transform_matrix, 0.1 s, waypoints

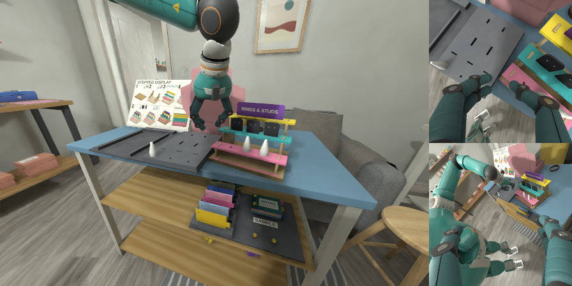R 382 -94 411, -8 83 -55, 88 -20 -44, 126, tips 0 -75 146, 12 74 147, -12 74 147. L 447 368 138, 25 37 -90, 82 -57 -1, 29, tips 0 23 146, 12 -22 146, -12 -22 146. Base. Head 46 23. Camera 172 67 250, 64 66 -40, 72 -70 0
right matrix: 0.474 0.877 -0.079 0.382 0.516 -0.204 0.832 -0.094 0.713 -0.435 -0.550 0.411; gripper: 0.126; thumb: 0.000 -0.075 0.146; index: 0.012 0.074 0.147; middle: -0.012 0.074 0.147
left matrix: 0.510 0.824 0.248 0.447 0.736 -0.567 0.371 0.368 0.446 -0.007 -0.895 0.138; gripper: 0.029; thumb: 0.000 0.023 0.146; index: 0.012 -0.022 0.146; middle: -0.012 -0.022 0.146
base: 0.000 0.000 0.000
head: 0.800 0.409

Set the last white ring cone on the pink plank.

right matrix: 0.475 0.877 -0.075 0.382 0.516 -0.208 0.831 -0.094 0.713 -0.434 -0.551 0.411
left matrix: 0.506 0.828 0.242 0.411 0.738 -0.561 0.374 0.403 0.445 -0.011 -0.895 0.128; middle: -0.012 -0.023 0.147
